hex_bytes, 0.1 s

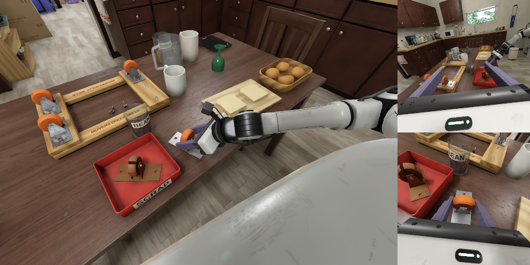R -46 466 358, -62 68 38, 52 -1 85, 62. L -478 194 78, 53 17 83, 84 1 -54, 128. Base. Head -29 50. Camera 502, 0 77 64, 100 0 0

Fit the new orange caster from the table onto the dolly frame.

7FE7FE803800800800975800800800800800800000800800800800800
